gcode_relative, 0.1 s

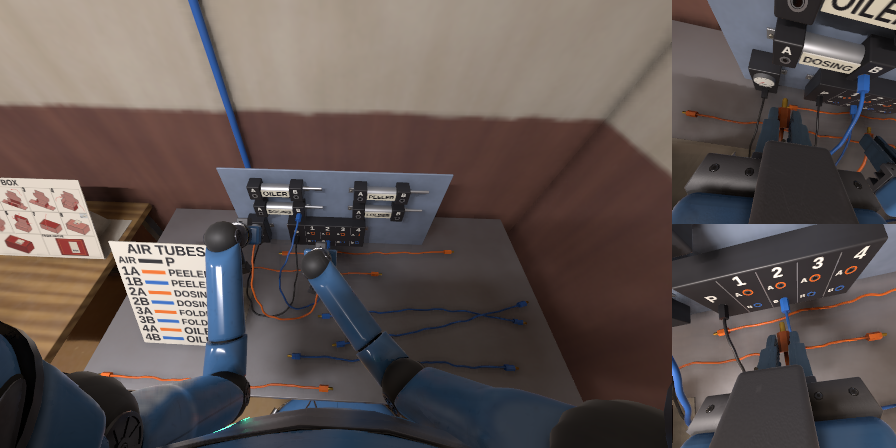R 575 66 893, 64 -1 -77, -1 -100 0, 16. L 579 274 987, 64 0 -77, 1 -100 0, 16. Base. Camera 106 4 1638, 62 3 -78, 4 -100 0

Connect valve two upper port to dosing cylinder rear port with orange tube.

T1 G91 G1 X9.0 Y0.3 Z-4.6 A-0.1 B0.1 C0.2 S0.4
T2 G91 G1 X7.7 Y0.4 Z-3.8 A0.0 B0.0 C0.0 S0.4
